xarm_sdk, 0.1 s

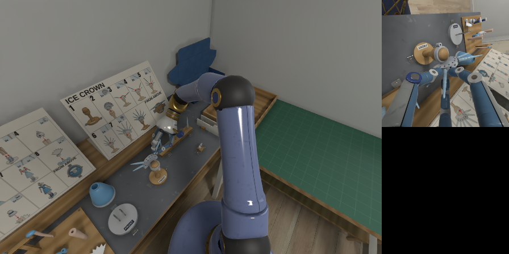R 453 197 153, -45 55 -70, 24 83 50, 15, tips 0 -16 147, 13 8 147, -13 8 147. Base. Camera 18 135 726, 67 -14 -73, -20 -98 0
arm.set_servo_cartesian([452.5, 197.4, 152.9, 144.5, -30.4, -176.1])
arm.set_gripper_position(89)
arm.move_thumb(0.0, -15.5, 147.1)
arm.move_index(13.4, 7.9, 147.4)
arm.move_middle(-13.2, 7.5, 146.8)
base.move(0.0, 0.0, 0.0)

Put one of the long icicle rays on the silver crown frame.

arm.set_servo_cartesian([455.9, 193.7, 157.8, 144.5, -30.4, -176.1])
arm.set_gripper_position(101)
arm.move_thumb(0.0, -17.6, 147.0)
arm.move_index(15.4, 9.1, 147.4)
arm.move_middle(-15.3, 8.5, 146.8)
